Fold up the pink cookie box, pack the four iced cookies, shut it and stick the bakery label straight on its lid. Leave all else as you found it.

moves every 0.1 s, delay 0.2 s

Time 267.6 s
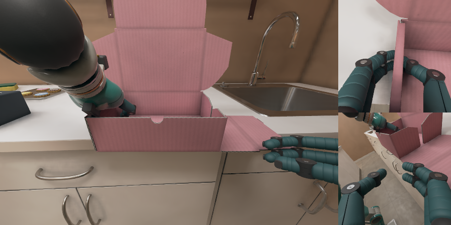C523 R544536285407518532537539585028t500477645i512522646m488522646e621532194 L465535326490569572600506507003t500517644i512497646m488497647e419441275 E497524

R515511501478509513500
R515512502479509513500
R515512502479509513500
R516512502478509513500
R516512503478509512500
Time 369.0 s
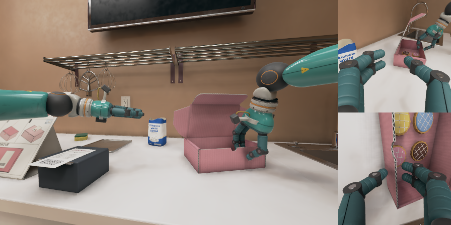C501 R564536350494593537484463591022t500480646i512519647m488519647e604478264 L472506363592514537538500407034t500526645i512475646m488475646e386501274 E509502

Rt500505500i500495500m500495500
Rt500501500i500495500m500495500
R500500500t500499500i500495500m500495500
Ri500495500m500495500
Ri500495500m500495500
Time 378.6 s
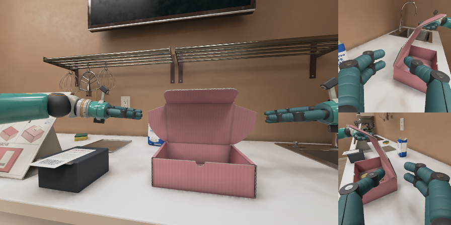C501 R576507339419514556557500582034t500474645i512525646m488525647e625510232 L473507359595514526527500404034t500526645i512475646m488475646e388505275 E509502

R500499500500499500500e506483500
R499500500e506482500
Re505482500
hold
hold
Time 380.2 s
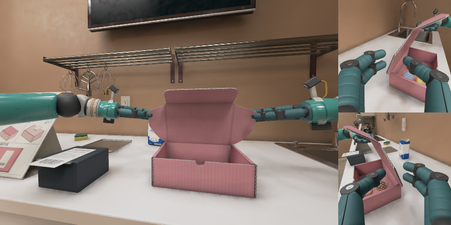C501 R566507342419514556557500582028t500477645i512521646m488521647e625506235 L482507357595514527527500404028t500523645i512478646m488478646e390505276 E509502

R492499503t500504500i500495500m500494500e497503504 L509500499i500504500m500504500
R492499502t500504500i500495500m500494499 L507500499t500496500i500504500m500504500
Rt500504500i500495500m500494499 L504499499i500504500m500504500
Rt500504500i500495500m500494500 Lt500496500i500504500m500505500
R500500500t500504500i500495500 Lt500496500i500504500m500505500
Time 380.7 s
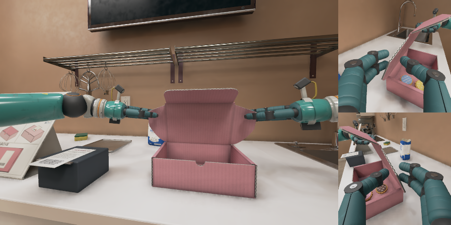C501 R562507343419514556557500582016t500482645i512515647m488514647e624507237 L487506357595514526527500404018t500518645i512483646m488483646e392505277 E509502

Rt500504500i500495500m500501500 Li500504500m500505500
Rt500499500i500495500 Lt500496500i500504500m500505500
R500500500500501500500i500495500 L500500500500499500500i500504501m500500499
R499500499499509499500t500503499i500499499m500496499 L501501497499491501500t500501500i500505500m500499499
R497501498498516498500t500508498i500496498m500492498 L501502494498484503500i500505500
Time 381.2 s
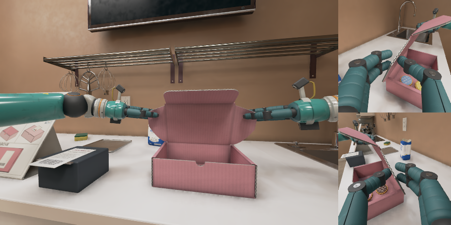C501 R562507343419514556557500582007t500486645i512508647m488512647e624507237 L487506357595514527527500404007t500513645i512489646m488488647e392505277 E509502

R496499496498516498500t500513495i500494496m500489496e516471486 L500502493498484503500t500499500i500501499m500501500
R497499496498513498500t500512495i500493497m500488495e512466492 L500501494499487502500t500494498i500503498m500505498
R497501498498512498500m500486494e508461496 L502502496499488502500t500492497i500504498m500507498
R496500499498510499500 L503500496499490502500t500495498i500502499m500506498
R496501497498508499500 L502501495499492501500m500507498
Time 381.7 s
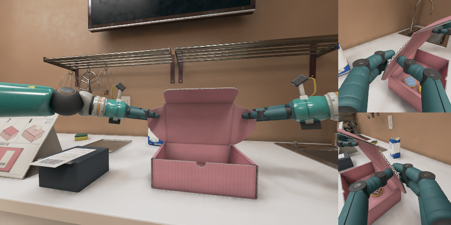C501 R561507342435519574575500566001t500489644i512503644m488511647e630492231 L487507355585518548549500413004t500511645i512494646m488486647e384490275 E509502

R495501496498507499500 L501502495498492501500t500496499i500502499m500508497
R495501497498507499500e494453508 L500502496498492502500t500495499i500504499m500510497
R496501498497507498500e491461509 L500502497498492503500t500494498i500505498m500511496
R496502498497508498500e490465509 L502503496497492503500t500493497i500506497m500512495
R492502495495510498500e485460512 L504504492496490504500t500492496i500506497m500513495
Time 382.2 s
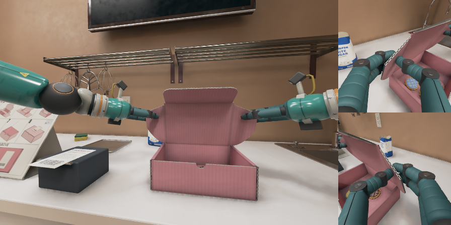C501 R560507341448521583585500553000t500490644i512504645m488511647e629469234 L487507353576521561563500422002t500509644i512495645m488486647e387467276 E509502

R488504492493513497500e479456516 L506506489494487506500
R485504491492515496500t500507497i500494497m500485493 L509506487494485507500
R481504492493515497500 L512507486494484506500
R478505494493515498500 L515507487494484505500
R476505497493515498500 L518506489494484504500
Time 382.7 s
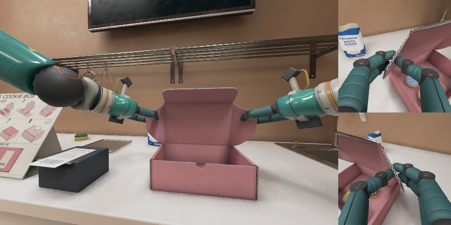C501 R557509337469531590595501532000t500492643i512504645m488511647e619450241 L490508348559531575579500438000t500508643i512495645m488488647e399449280 E509502

R475504499494513498500 L521505491495486503500t500494498i500509496m500509496e547480512
R475503502496511499500t500506498i500490496m500489495 L523504493496489503500e545486511
R479502503497507500500t500508497i500491497m500494498 L521503496497493502500t500495498i500511495e534493508
L514502498i500510496m500504498
R490500501499499499500m500498500 L509500498t500492496i500512496m500501500
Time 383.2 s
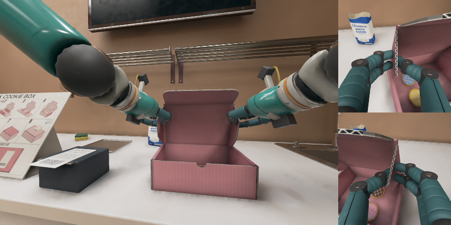C501 R549510336494538592600500507000t500489645i512509646m488504644e603443254 L497510345536539585592500461000t500509644i512490646m488493644e419441285 E509502

hold
hold
R492507495501496500500i500486495m500496498 L506508493502500500500
R492514490504494501500 L506514487504499499500
R492518487505495501500 L505518485505500498500
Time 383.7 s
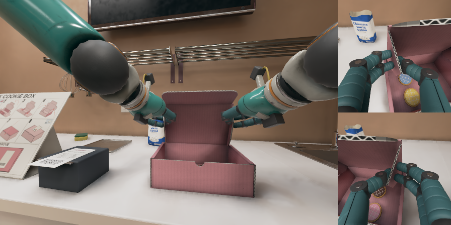C501 R548510336497539592600500504001t500490645i512511647m488505645e602443255 L498510344533539586593500464001t500508644i512488646m488493645e421441286 E509502

R491518488505496500500 L505518486505501498500t500493497i500514495
R491519490505497500500 L505519488505502498500
R491520491505497501500 L505521488505503498500
R492521492505497501500 L505522489505503498500
R492520493505498501500i500485494m500498499 L505520491504502498500i500515494m500501499
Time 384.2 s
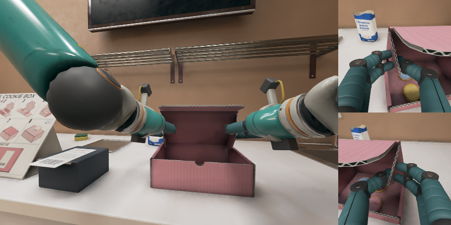C501 R547517330493529595600500507001t500490645i512511647m488505645e605452257 L497517338532529590594501467001t500508644i512488646m488493645e424449290 E509502

R492513496503498500500 L505514495502502498500
R493506499
Lm500500501
hold
Rt500506497i500488495m500499499
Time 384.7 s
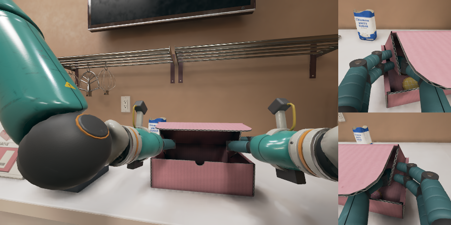C501 R547524327493522597600500507001t500490645i512511647m488505645e604461261 L497524335533522592594500466001t500508645i512489646m488493645e427458294 E509502

R497501501t500502499i500496499m500499500
R501501502t500499500i500501500m500501500
R504500502t500498500i500502500m500502500 L506502499i500518492
R504500502t500496500i500503500m500503500 Li500518492
R501500501t500495500i500503500m500504500 Lt500493496m500501499
R499500501t500488500i500511499m500515500 Li500515493
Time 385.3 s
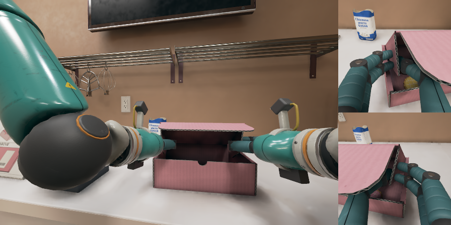C501 R549524327492522597600500508005t500488645i512514647m488508646e606460259 L497524335534522592594500466000t500508645i512492645m488492646e427458294 E509502

Rt500482501i500519499m500526500
R499500497499498500500t500497500i500506499m500513500
R501498480496491499500t500495500i500507499m500514499 L503502499
R504495463493483498500t500489500i500508500m500514499
R515492464491479497500t500479500i500518500m500517500
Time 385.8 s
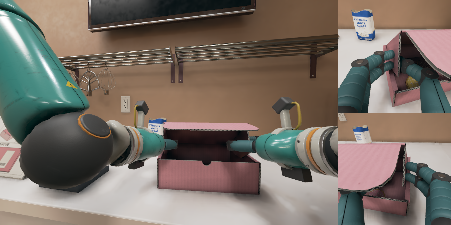C501 R549524326489524596599500511037t500475645i512529647m488529646e610458256 L498524335534522591594499465000t500509644i512493645m488492645e427458294 E509502

R526492475491478496500t500475500i500522500m500519501
R533491486489479497500t500474500i500525500m500521501
R537488497485483500500t500478500i500523500m500521500
R537483505481489504500t500485500
R529476512476496510500t500489499
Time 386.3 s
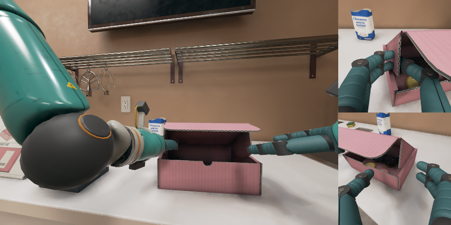C501 R558520312457541581589502546094t500444646i512556647m488556647e628450223 L498524335535522591594499465000t500509644i512493645m488492645e427458294 E509502

R519471517474500511500m500503500e490478501
R503473516480496497500t500498500e480467517 Lm500500501
R492477514488490481500e471461525
R484480512493487472500t500501500e465462528
R479481511496486470500e464468528 Lt500491496i500515493m500502499
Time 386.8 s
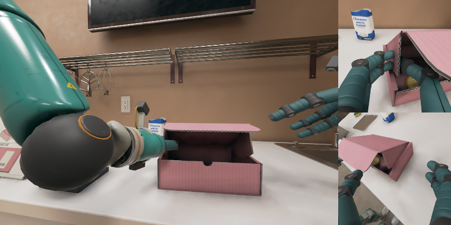C501 R568507318448564556583525549119t500431646i512567647m488567647e621437223 L498525335535522591594499465000t500509644i512493645m488492646e427458294 E509502

R477482510496485470500e465475528
R476483510496485471500e465482530
R474484510497485472500e463486531
R470489510497487474500e457486530
R460493511498492484500
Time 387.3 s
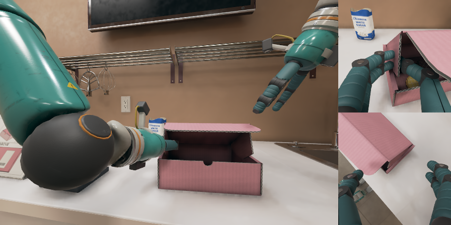C501 R557497323477589539570487570118t500432645i512567647m488567647e602425239 L498524335535522591594499465000t500509644i512494645m488492646e427458294 E509502

R452499511499497494500
R450505511
R449508511
R449512511e460504521
R455514509e463505517
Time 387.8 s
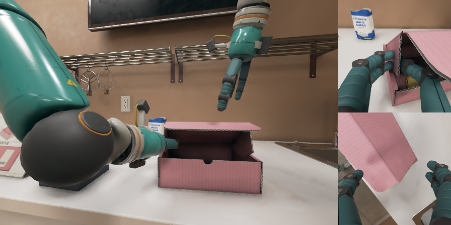C501 R534495329492593535559476577118t500432645i512567647m488567647e580422253 L498524335535522591594499465000t500509644i512494645m488492646e427458294 E509502

R473509505
hold
L500501500500500501500m500501500
L500501500
hold
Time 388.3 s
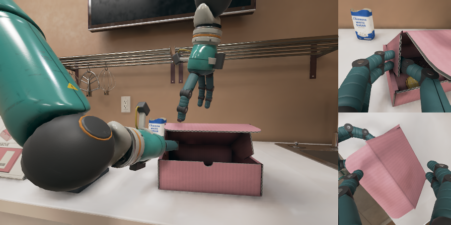C501 R519501332492593536559476577118t500432645i512567647m488567647e570425257 L498525335535522591594499465000t500509644i512494645m488492646e427459294 E509502

hold
R505504500500499500500
R513509500500497500500 Li500514493
R513514500499496500500 L501501499t500496498i500507497m500501500
R507515501496497501500 L501501498t500501500i500500501m500499500
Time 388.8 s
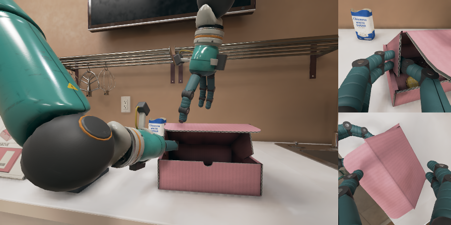C501 R522502332491593536557476578118t500432645i512567647m488567647e572425257 L498525335535522591594500465000t500509644i512494645m488492646e427459294 E509502

R501511502495499501500 L500500497t500502500i500499500m500498500
R500506501 L500500496t500502500i500497500m500497500
Lt500503500i500496499m500496500
Lt500509500i500490500m500490500
Lt500517501i500482501m500482501
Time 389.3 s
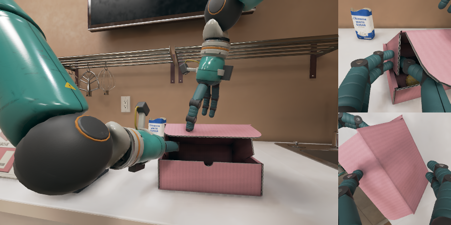C501 R523507332489595530556480581118t500432645i512567647m488567647e574429260 L498525333535523591593500465005t500513645i512490645m488490646e428459294 E509502

L500500500t500514501i500485502m500486501
L497498487498504501500t500505500i500493501m500494500
L493496468494511502500t500508500i500491500m500491500
L482493465492517504500t500515500i500484500m500484500
L470491476491521506500t500521500i500478500m500478500
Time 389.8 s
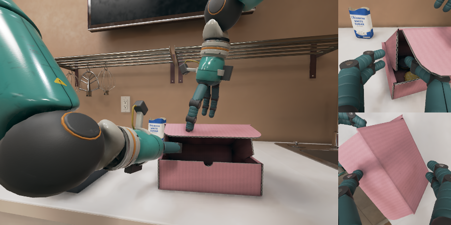C501 R523507332489595530556480581118t500431645i512567647m488567647e574429260 L497524327541527587591500458037t500528646i512474647m488474647e424456292 E509502

L465491493489521505500
L466492510487518503500
Rt500501501 L468493523485513501500
L474493536482506497500
L481494545480501495500
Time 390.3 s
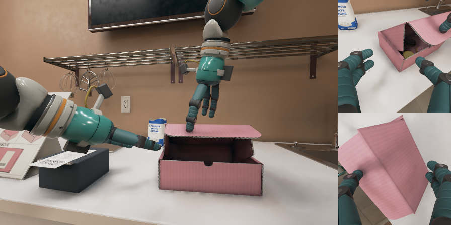C501 R523507332489595531556480581118t500432645i512567647m488567647e574429260 L481520325563545563573494432079t500548646i512453647m488452647e391444271 E509502

L487496550479498495500
L491500550479495496500
Rt500501500 L499510548481488500500
L506517544484483506500
L509517536488483509500
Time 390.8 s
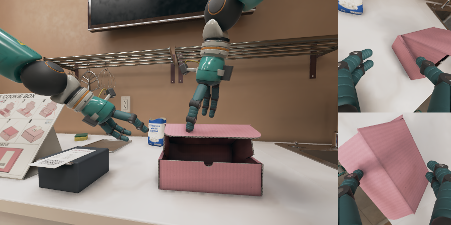C501 R523507332489595530556480581118t500432646i512567647m488567647e574429260 L474520350563561548576465445079t500549646i512452647m488452647e396444275 E509502

L508514528491486508500
Rt500501500 L506513524492488506500
L507514526492488506500e546503515
L510518531490486507500e547515518
L510521533489485508500e547525519
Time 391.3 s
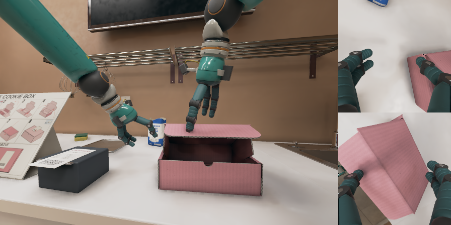C501 R523507332489595531556480581117t500432646i512567647m488567647e574429260 L478528366542577548591467473079t500549646i512452647m488452647e426439285 E509502

L507512522493489505500e531518511
L502504508
hold
Rt500500499
hold
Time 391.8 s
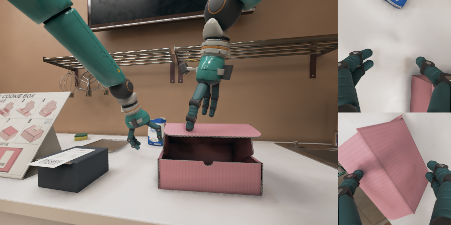C501 R523506332489595531556480581118t500432646i512567647m488567647e574429260 L480534375529585544596472491079t500549646i512452647m488452647e438446291 E509502

hold
R500501501
Rt500500501 L500500500
R500501500
hold
hold
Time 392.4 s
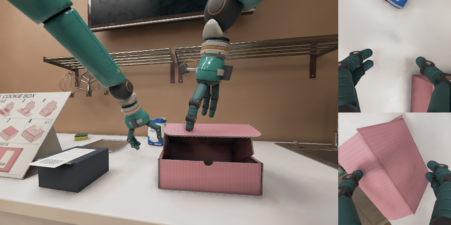C501 R523507332489595531556480581118t500432645i512567647m488567647e574429260 L480534375529585544596472491079t500549646i512452647m488452647e438446291 E509502

hold
L515505496
L529511493e517505502
L536513491e520508503
R501502501 L532512491e518508502
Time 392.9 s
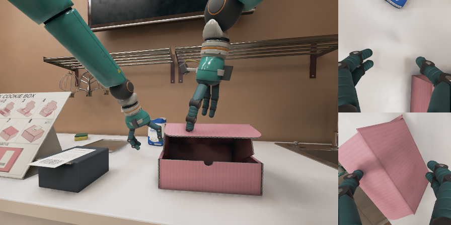C501 R523507332489595530556480581118t500432646i512567647m488567647e575429260 L484535374529585544596472491079t500549646i512452647m488452647e442447291 E509502

R501506501499499499500 L520507491e511502500
R501511502498498500500 L506504491e503497499
R500514503497499500500 L500503491e499495498
R501512506498500500500 L499501492e498494498
R501511508t500502501 L499501495e498496499
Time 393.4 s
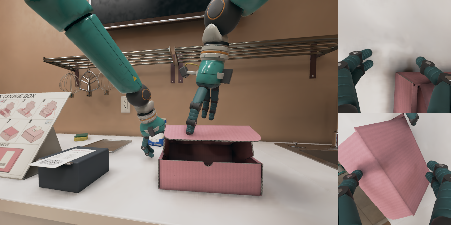C501 R524510333489595528554482582119t500430645i512567647m488567647e574432262 L495540369529585545596472491079t500549646i512452647m488452647e447447291 E509502

R501512510502501500500t500503501 L499502497e499500500
R502509511508502499500t500505502
R502506510513503499500t500506502
R501505507t500508502
R500501504504502500500t500509502 Lt500501500
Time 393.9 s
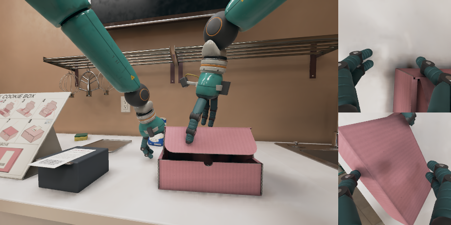C501 R524515337490594532555478581123t500427644i512567647m488567647e573433263 L495540368529585545596472492079t500549646i512452647m488452647e446447290 E509502

hold
Rt500508502
Rt500508502
hold
R501501503
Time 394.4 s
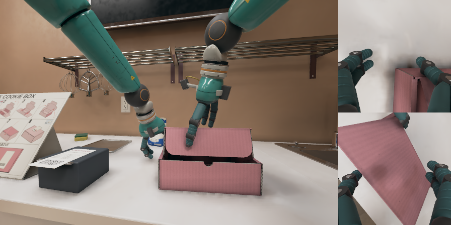C501 R525516338490592537556475579119t500431645i512567647m488567647e572433263 L495540368529585545596472492080t500549646i512452647m488452647e446447291 E509502

R500504504499500500500t500507502
R500507505497499500500
R500509505496499500500
R500509505497499500500
R501509504
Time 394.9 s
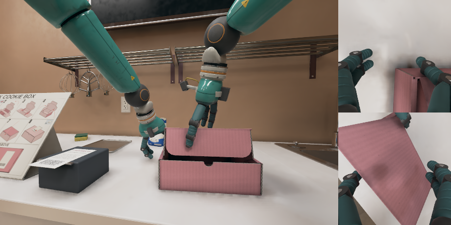C501 R524518338489594533555478580118t500432645i512567647m488567647e573436265 L495540368529585545596472492080t500549646i512452647m488452647e446447291 E509502

R500508503
R500505503t500507502
hold
hold
Lt500501499
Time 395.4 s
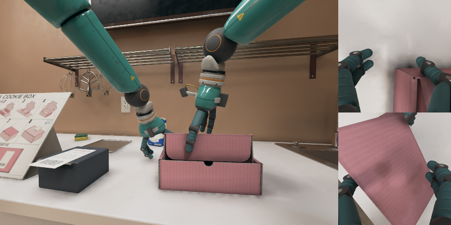C501 R524521339489595531554480582118t500432645i512567647m488567647e572439267 L495540368529585545596472492080t500549646i512452647m488452647e446447291 E509502

hold
R501504502502501499500
R501507502503501499500 Lt500501500
R500508501504501500500e495496499
R500507501e495496499
